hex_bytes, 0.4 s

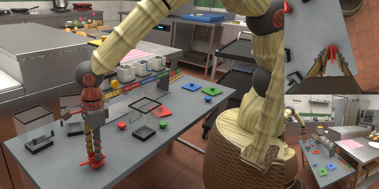R -142 504 593, 0 100 0, 50 0 -87, 31. Base. Camera 566, 1 43 90, 100 -3 0

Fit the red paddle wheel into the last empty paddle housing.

80D7FD7CD800800800CE8800800800
